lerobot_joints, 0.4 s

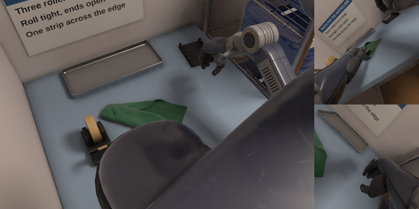R joints -3 13 5 104 9 -76 -13, 513 -176 940, 8 2 -100, 98 20 9, 24, tips 15 27 124, 24 66 125, 6 66 125, -10 40 66, -22 39 59. L joints -11 -33 -31 108 -69 -44 69, 316 44 846, 34 0 -94, -94 1 -34, 29, tips 55 -104 75, 27 -143 97, 4 -153 102, -18 -145 97, -40 -123 85. Torso joints 659. Base. Camera -54 265 1643, 57 -25 -78, -44 -90 -3
{"right_j1.pos": -2.6, "right_j2.pos": 13.1, "right_j3.pos": 4.6, "right_j4.pos": 103.9, "right_j5.pos": 8.5, "right_j6.pos": -76.1, "right_j7.pos": -12.8, "right_grip.pos": 25, "right_thumb_x.pos": 14.9, "right_thumb_y.pos": 27.3, "right_thumb_z.pos": 124.4, "right_index_x.pos": 24.0, "right_index_y.pos": 66.0, "right_index_z.pos": 125.0, "right_middle_x.pos": 6.0, "right_middle_y.pos": 66.0, "right_middle_z.pos": 125.3, "right_ring_x.pos": -9.7, "right_ring_y.pos": 40.3, "right_ring_z.pos": 65.5, "right_little_x.pos": -21.5, "right_little_y.pos": 39.5, "right_little_z.pos": 59.4, "left_j1.pos": -11.2, "left_j2.pos": -32.6, "left_j3.pos": -31.5, "left_j4.pos": 107.9, "left_j5.pos": -69.4, "left_j6.pos": -43.9, "left_j7.pos": 68.9, "left_grip.pos": 31, "left_thumb_x.pos": 55.4, "left_thumb_y.pos": -103.8, "left_thumb_z.pos": 74.7, "left_index_x.pos": 26.6, "left_index_y.pos": -143.2, "left_index_z.pos": 96.5, "left_middle_x.pos": 4.0, "left_middle_y.pos": -153.1, "left_middle_z.pos": 101.9, "left_ring_x.pos": -17.7, "left_ring_y.pos": -144.5, "left_ring_z.pos": 97.4, "left_little_x.pos": -39.8, "left_little_y.pos": -122.7, "left_little_z.pos": 85.4, "t1.pos": 659.5, "forward.pos": 0.0, "left.pos": 0.0, "turn_left.pos": 0.0}

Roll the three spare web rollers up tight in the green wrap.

{"right_j1.pos": -2.6, "right_j2.pos": 13.1, "right_j3.pos": 4.6, "right_j4.pos": 103.8, "right_j5.pos": 8.5, "right_j6.pos": -76.1, "right_j7.pos": -12.8, "right_grip.pos": 25, "right_thumb_x.pos": 14.9, "right_thumb_y.pos": 27.2, "right_thumb_z.pos": 123.8, "right_index_x.pos": 24.0, "right_index_y.pos": 66.2, "right_index_z.pos": 125.1, "right_middle_x.pos": 6.0, "right_middle_y.pos": 66.0, "right_middle_z.pos": 125.0, "right_ring_x.pos": -9.8, "right_ring_y.pos": 40.3, "right_ring_z.pos": 65.3, "right_little_x.pos": -20.9, "right_little_y.pos": 39.0, "right_little_z.pos": 59.3, "left_j1.pos": -11.5, "left_j2.pos": -27.7, "left_j3.pos": -28.3, "left_j4.pos": 116.8, "left_j5.pos": -44.9, "left_j6.pos": -51.3, "left_j7.pos": 43.5, "left_grip.pos": 30, "left_thumb_x.pos": 55.5, "left_thumb_y.pos": -103.7, "left_thumb_z.pos": 74.8, "left_index_x.pos": 26.5, "left_index_y.pos": -143.2, "left_index_z.pos": 96.6, "left_middle_x.pos": 4.0, "left_middle_y.pos": -153.2, "left_middle_z.pos": 101.9, "left_ring_x.pos": -17.4, "left_ring_y.pos": -144.9, "left_ring_z.pos": 97.9, "left_little_x.pos": -39.8, "left_little_y.pos": -122.6, "left_little_z.pos": 85.5, "t1.pos": 659.4, "forward.pos": -0.2, "left.pos": -0.1, "turn_left.pos": 0.0}
